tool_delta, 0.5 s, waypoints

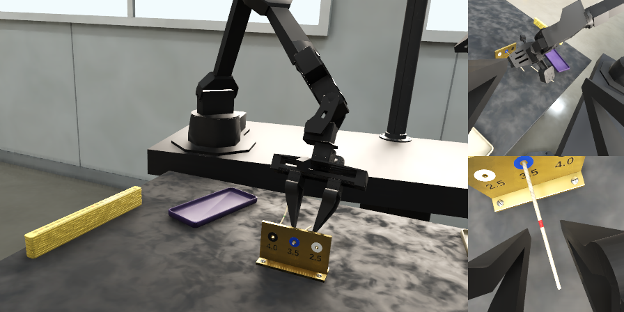R 123 293 595, -23 86 -46, -90 -2 43, 27. L 397 23 713, -92 37 -15, -17 -3 98, 66. Camera 1130, 1 29 96, 100 -4 0

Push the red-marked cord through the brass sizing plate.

R484499496502509497499 L500500500500500500500
